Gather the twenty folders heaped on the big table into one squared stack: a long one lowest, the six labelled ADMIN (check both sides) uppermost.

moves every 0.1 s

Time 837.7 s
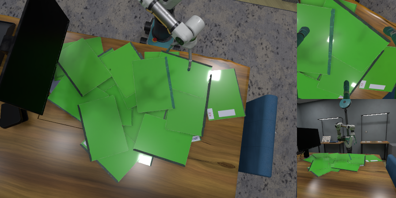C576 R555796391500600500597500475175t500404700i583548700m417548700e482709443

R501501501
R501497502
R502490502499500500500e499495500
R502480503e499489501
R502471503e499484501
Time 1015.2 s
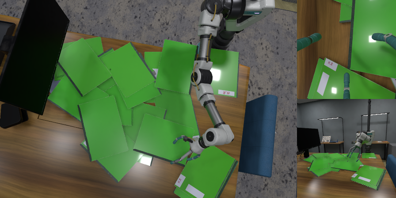C576 R545818250451582472559555559126t500431700i560535699m440535700e578792355

hold
hold
hold
hold
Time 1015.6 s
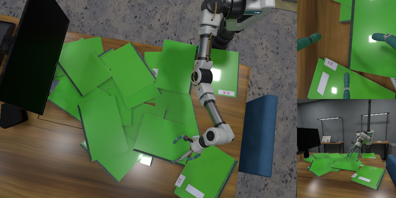C576 R545818250451582472559555559126t500431700i560535699m440535700e578792356

R501513501
R502527500
R502543500
R502549500
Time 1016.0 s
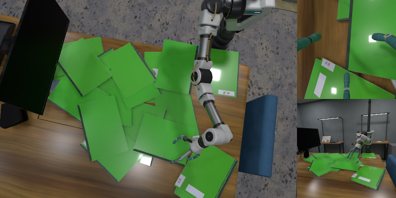C576 R546825249451582472559555559126t500431700i560535699m440535700e579795357

R502549500
R502544501
R503533500
R504523499
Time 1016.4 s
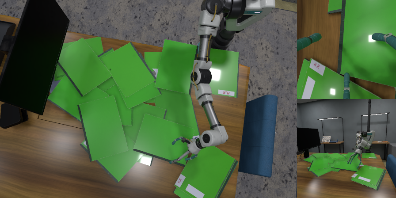C576 R546840249451582472559555559126t500431700i560535699m440535700e579800359

R507512497
R510505496
R512501495
R512499494
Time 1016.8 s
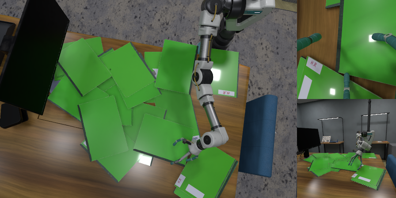C576 R548843247451582472559555559126t500431700i560535699m440535700e582799358

R511500495
R509500496m499500499
R507500498
Rm497500499
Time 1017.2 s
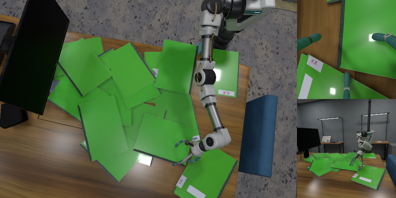C576 R551843245451582472559555559125t500431700i560535699m441534700e584796357

R500497502
R496492504
R495479505m500501500
R496464505
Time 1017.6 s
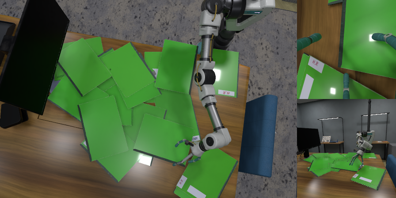C576 R551841246451582472559555559126t500431700i560535699m439534699e583797357

R498450504
R499445503
R499450503
R500459502
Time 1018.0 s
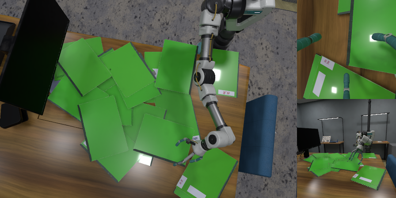C576 R550824246451582471559555559126t500431700i560535699m440535699e582791355

R500475502
hold
R501496502
hold
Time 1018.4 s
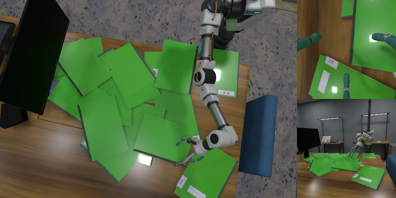C576 R550818247451582472559555559126t500431700i560535699m440535699e582788354

hold
hold
hold
R506498511493503507500t500502500i498498500m503498500
